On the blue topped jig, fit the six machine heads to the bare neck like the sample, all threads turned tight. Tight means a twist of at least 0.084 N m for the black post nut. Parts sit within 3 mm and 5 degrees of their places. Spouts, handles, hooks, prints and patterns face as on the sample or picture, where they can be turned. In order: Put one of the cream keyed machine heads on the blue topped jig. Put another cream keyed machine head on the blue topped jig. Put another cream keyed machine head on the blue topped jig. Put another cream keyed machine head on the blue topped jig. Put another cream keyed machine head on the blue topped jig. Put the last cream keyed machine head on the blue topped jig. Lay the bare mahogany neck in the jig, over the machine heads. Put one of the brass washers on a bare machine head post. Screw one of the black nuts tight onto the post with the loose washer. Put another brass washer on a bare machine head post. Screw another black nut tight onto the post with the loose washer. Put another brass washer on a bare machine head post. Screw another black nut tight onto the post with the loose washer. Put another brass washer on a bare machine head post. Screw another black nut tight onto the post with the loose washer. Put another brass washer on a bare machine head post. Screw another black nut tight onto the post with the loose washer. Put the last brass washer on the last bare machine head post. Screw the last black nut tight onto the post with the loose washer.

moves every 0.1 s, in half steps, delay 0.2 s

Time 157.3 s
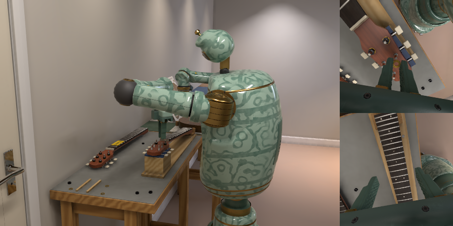C512 R518607741500600500596500473070e591560744 L492607631500600499542499409014e461546565

L500512500
L502520500
L502526500
L502528500
L502526500
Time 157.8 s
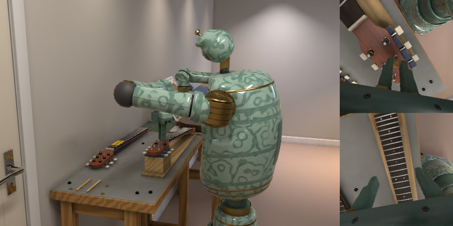C512 R518607741500600500596500473070e591560744 L492610631500600499542499409014e461548566

L500524500
L500520498
L500512498
L500506500
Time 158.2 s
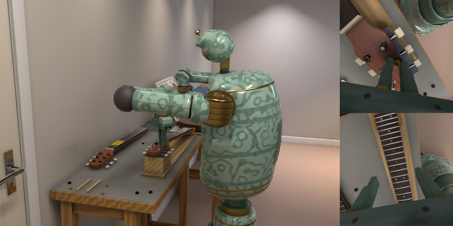C512 R518607741500600500596500473070e591560744 L492616631500600499542499409014e461552566

hold
hold
L500500500500500500510
L500500498500500500506
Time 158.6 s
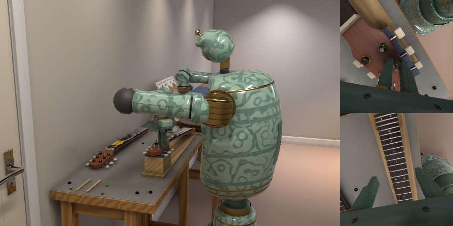C512 R518607741500600500596500473070e591560744 L492618631500600499542499409014e461554566

hold
hold
L500498500
L500492500
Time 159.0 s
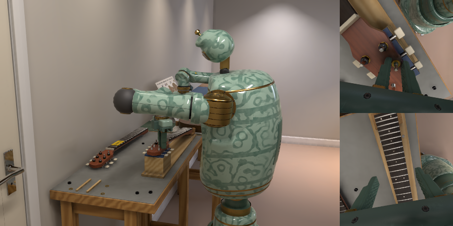C512 R518607741500600500596500473070e591560744 L492618631500600499542499409020e461554566

L502480500
L502460498
L500446494500494500500
L496448470500470500500
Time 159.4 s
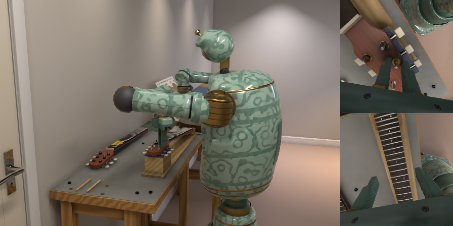C512 R518607741500600500596500473070e591560744 L492615631500600499542499409020e461552566

L490460440500444500503
L484488416500422500500
L484518402500408500500
L482542398500404498500e508504400
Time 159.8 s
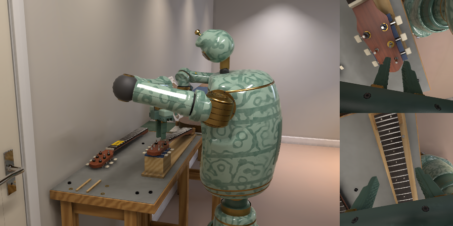C512 R518607742500600500596500473070e591560744 L490605622499600500567500426023e462541559

L482556400500404498500e508524396
L484566400500406500500e514532400
L484570402500408500500e522534402
L484570404500410500500
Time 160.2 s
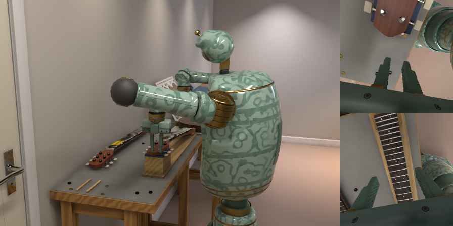C512 R518607741500600500596500473070e591561744 L486615600500600500599500489023e463541536

L486570408498414500500
L488566426498430500500
L492556448500452500500
L496540472500474500500
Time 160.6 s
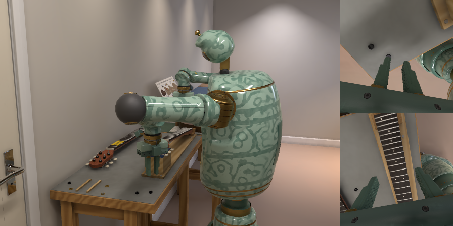C512 R518607741500600500596500473070e591560744 L483631580500600500585500553023e469550515

L498526492
L500512500
hold
hold
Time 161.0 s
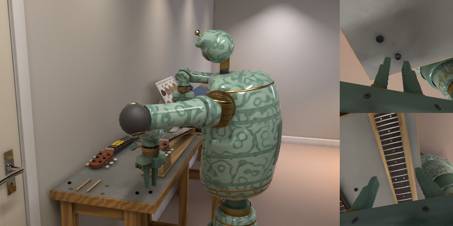C512 R518607741500600500596500473070e591560744 L482639575500600500575500567023e473556508

hold
hold
hold
L500498502
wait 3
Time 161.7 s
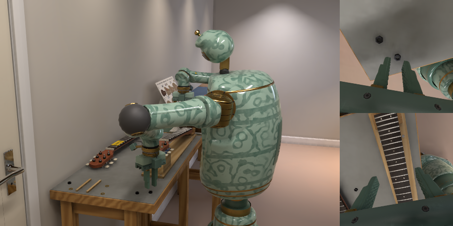C512 R518607741500600500596500473070e591560744 L482639576500600500575500566023e473556509

L500506500
L500514502500498500500
L502522504
L502524502
L500520500
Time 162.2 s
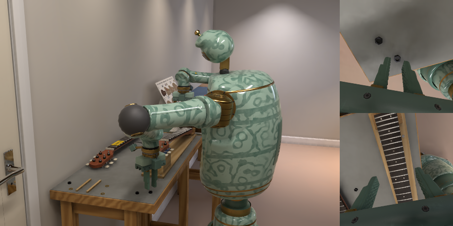C512 R518607741500600500596500473070e591560744 L482640576500600500574500567023e472557509

L500512500
L502506500
hold
hold
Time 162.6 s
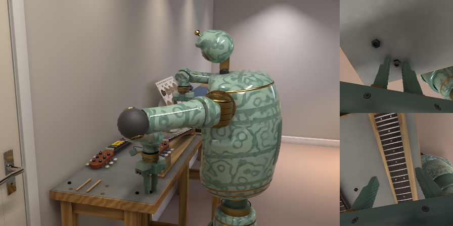C512 R518607741500600500596500473070e591560744 L482645576500600500574500567023e471560510

L500498500500500500477
hold
hold
L500500500
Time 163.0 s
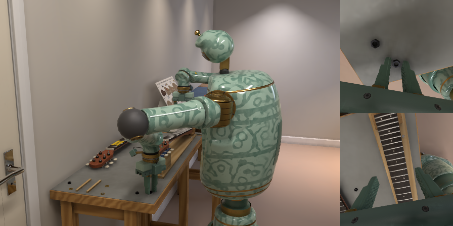C512 R518607741500600500596500473070e591560744 L482645576500600500574500567012e471560510

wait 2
L500492500
L500480500500498500500
L502462506500494500500
L504446516500488500500
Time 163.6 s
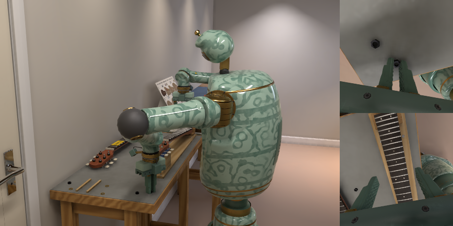C512 R518607741500600500596500473070e591560744 L482644576500600500574500567012e471560510

L510436542500472500500
L512434570500454500500
L514432586500444498500
L516430590500438498500
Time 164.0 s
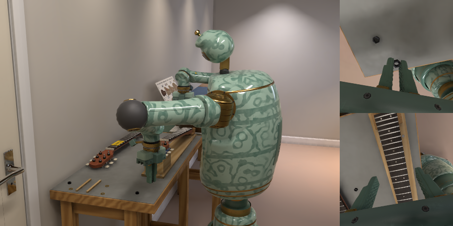C512 R518607741500600500596500473070e591560744 L483633581499600500566500575012e469552514

L518430590502436498500
L518432592502436500500
L518440596502434500500
L520450600502430498500
